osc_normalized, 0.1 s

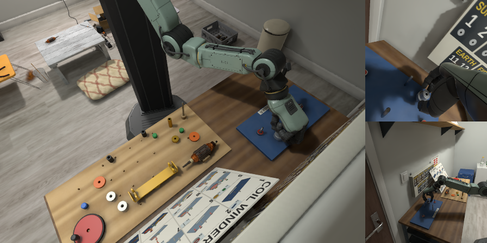R 641 422 57, 1 2 -100, 91 41 2, 34, tips 19 30 149, 31 83 150, 8 83 150, -13 49 77. Base. Camera 902 35 673, -54 9 -84, 23 97 -5

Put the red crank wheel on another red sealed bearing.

[0.000, 0.003, 0.016, 0.000, 0.000, 0.000, 0.40, 0.000, 0.000, 0.000, 0.000, 0.000, 0.000, 0.000, 0.000, 0.000, 0.000, 0.000, 0.000, 0.000, 0.000, 0.000]
